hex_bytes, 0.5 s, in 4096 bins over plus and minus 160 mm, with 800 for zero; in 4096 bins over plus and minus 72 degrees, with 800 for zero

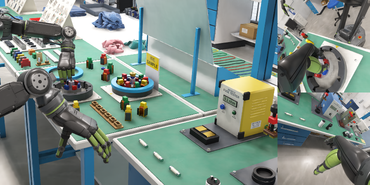R -123 541 903, 1 100 1, 100 -1 3, 96, tips 15 -12 123, 21 106 124, 4 106 125, -13 107 122, -28 104 102. L -314 673 1731, 2 100 -1, 0 1 100, 7, tips 15 -31 124, 16 -61 125, 7 -45 63, -10 -43 55, -22 -42 51. Base. Camera 733, 1 38 93, 100 -3 0

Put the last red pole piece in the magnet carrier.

800800800800800800000800800800800800800800800800800800800800800800800800800800800800D7F7F58948117F9778813800800800800800800800800800800800800
